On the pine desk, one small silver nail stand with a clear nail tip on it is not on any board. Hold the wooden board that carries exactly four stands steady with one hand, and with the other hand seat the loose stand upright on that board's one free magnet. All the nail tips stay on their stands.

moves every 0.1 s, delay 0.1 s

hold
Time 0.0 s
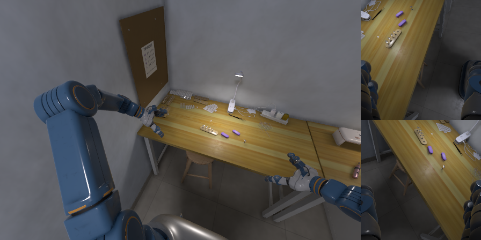C545 R605644322470558576582475552115t500428616i515570617m485570617e603545247 L475640385578562506500510400114t500572616i515429617m485429617e431558321

R500499500 L500499500
hold
Re498501498 Le500502498
Re496503497 Le501503497
Re495503496 Le501504497
Re495503495 Le501504496
Re494504495 Le501505496
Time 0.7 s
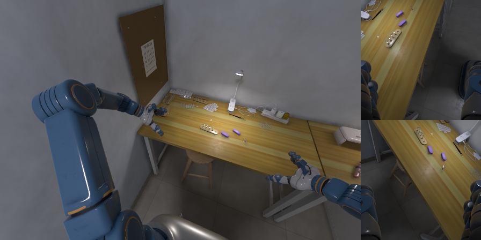C545 R605641322470558576582475552115t500428616i515570617m485570617e602544246 L475637385578562506500510400114t500572616i515429617m485429617e431557320

Re493505495 L500499499e501506495
Re492506494 Le502507494
Re491507493 Le502508494
Re491507492 Le502509494
Re490508491 Le502510494
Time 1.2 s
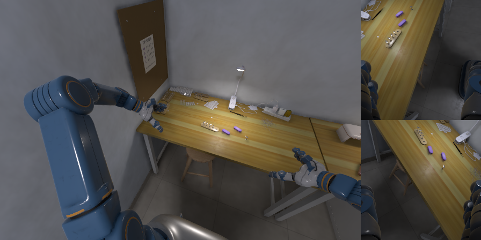C545 R605633322470558576582475552115t500428616i515570617m485570617e598539243 L475630385578563506500510400114t500572616i515429617m485429617e432553317

Re490510491 Le502511493
Re489511491 Le502512493
Re489511491 Le502512493
Re490512490 Le502513493
Re490513490 Le502513494
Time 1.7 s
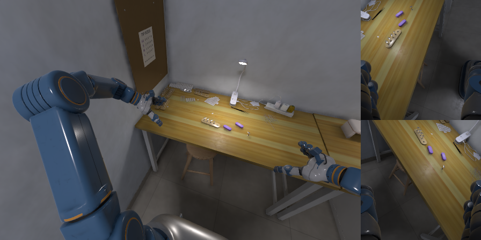C545 R605622322470558576582475552115t500428616i515570617m485570617e592534238 L475618385578562506500510400114t500572616i515429617m485429617e433548313

Re490513491 Le502514494
R500499500e491514491 Le502514494
Re491514491 Le502514494
Re492514491 Le501514494
Re492515492 Le501514495
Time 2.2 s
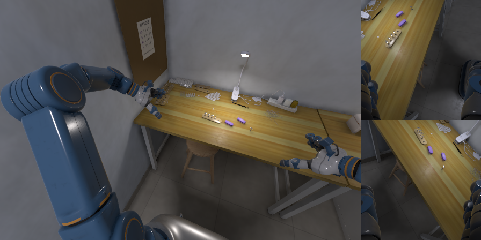C545 R605611322470558576582475552115t500428616i515570617m485570617e587530233 L475607385578563506500510400114t500572616i515429617m485429617e434544310

Re492515492 Le502515495
Re493516492 Le502515495
Re493516492 Le502516496
Re493517493 Le502516496
R500500500e493517493 L500500500e502517496
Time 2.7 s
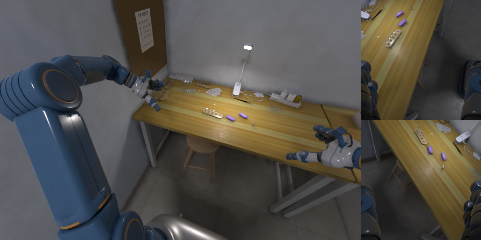C545 R605600322470558576582475552115t500428616i515570617m485570617e583527228 L475596385578562506499510400114t500572616i515429617m485429617e435541307

Re495515494 Le501515497
Re496512495 Le501512498
Re497510496 Le501510498
Re498509497 L500501500e501508499
R500501500e498507498 Le500507499
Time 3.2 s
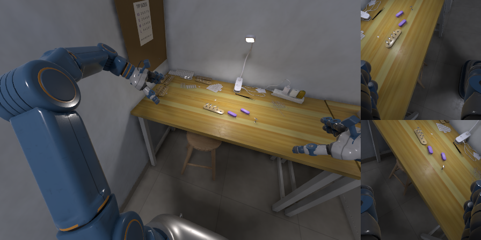C545 R605590322470558576582475552115t500428616i515570617m485570617e580526225 L475587385578563506500510400114t500572616i515429617m485429617e436539305

Re498505499
hold
hold
hold
hold
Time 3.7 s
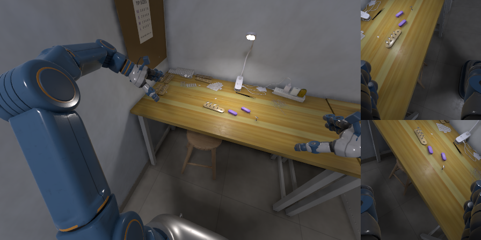C545 R605588322470558576582475552115t500428616i515570617m485570617e579526224 L475584385578562506499510400114t500572616i515429617m485429617e436539305

hold
R500502504500502503500t500502500i500496500m500496500 L503503502498496499500t500497500i500504500m500504500
R501505509499505507500t500509500i500491500m500491500 L508505505495492499500t500491500i500510500m500510500
R503508515498507511500t500512500i500488500m500488500 L513508509491487498500t500488500i500512500m500512500
R504510520498510514500t500511499i500489499m500489499 L517511511489483497500t500489499i500511499m500511499
R504511523498511515500t500510499i500491499m500491499 L519513513488481497500t500489499i500511499m500511499
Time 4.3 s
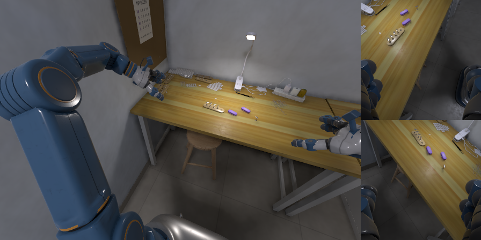C545 R606590326469556577587484547105t500435617i515562618m485562618e582527228 L478587387578562510511502401104t500565616i515438618m485438618e437539305

R503511523498512516500t500504500i500497500m500497500 L520513513487480497500t500489500i500511500m500511500
R503511523498512517500t500501500i500499500m500499500 L520513513487479496500t500488500i500512500m500512500
R504511523498511517500t500502500i500498500m500498500 L519513513488479495500t500488500i500512500m500512500
R504511523498510517500t500510500i500492500m500492500 L519513513488480495500t500488500i500512500m500512500
R504511524498510517500t500502500i500498500m500498500 L520513513488480495500t500488500i500512500m500512500
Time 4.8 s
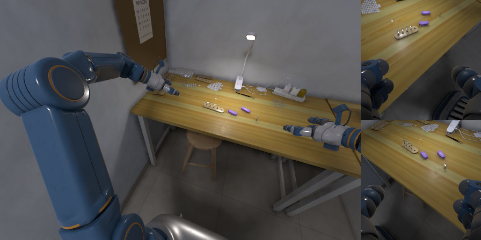C545 R608596339469550581595515527090t500443616i515555617m485555617e588531239 L489594394576560525547477415073t500549616i515453617m485453617e441539307

R504511524497511517500t500504500i500496500m500496500 L520513513488480494500t500488500i500512500m500512500
R503511523497511517500t500497500i500502500m500502500 L520513512488480494500t500488500i500512500m500512500
R503511523498510517500t500498500 L520512513489480493500t500488500i500512500m500512500
R504511523498510517500 L520512513489480493500t500497499i500502499m500502499
R504511523498509517500i500501500m500501500 L519513513489480492500t500491497i500507498m500507498
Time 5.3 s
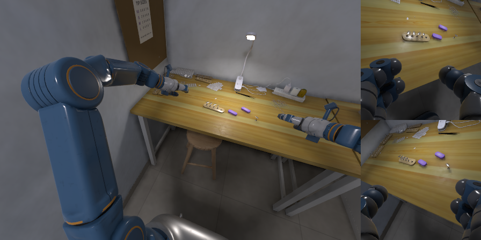C545 R610603353470544585588547507083t500447616i515552617m485552617e593538250 L500601402571559539570453446041t500532616i515469618m485469618e446540311

R503511523498509518500 L520513513490480491500t500496500i500504500m500504500
R503511523498509518500 L520513513490480491500t500495499i500504499m500504499
R504511523498509517500 L520512513490480492500t500491496i500508497m500508497
R504511523499509518500 L520512513490480491500t500501500i500500501m500500501
R504511523499509518500 L520513513491480490500t500496499i500503499m500503499
